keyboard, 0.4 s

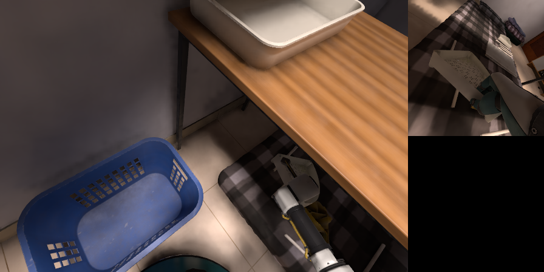R 478 749 208, -4 100 -4, 92 6 39, 0, tips 16 42 124, 19 55 126, 3 50 124, -12 47 121, -28 50 110. Base. Head -16 31. Camera 1020, 12 85 51, 99 -14 0

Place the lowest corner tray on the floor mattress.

> a36 s28
